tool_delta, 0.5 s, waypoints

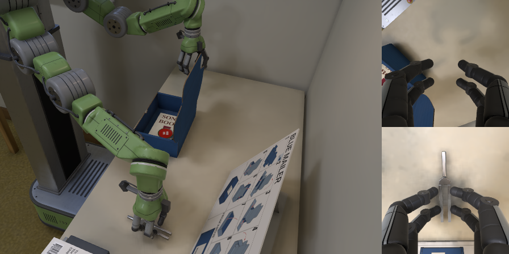R -60 780 460, -1 100 0, 42 0 91, 18, tips 18 -19 145, 18 15 144, -18 16 144, -18 -16 144. L 51 668 1086, 8 100 -2, 78 -5 62, 40, tips 18 28 146, 18 -28 146, -18 -28 146, -18 28 147. Base. Camera 802, 4 67 74, 100 -6 0

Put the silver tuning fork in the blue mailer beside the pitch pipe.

R500500511500499500512t500497502i500506502m500506502r500493502 L501500500500500500501t500500500i500500500m500500500r500500500
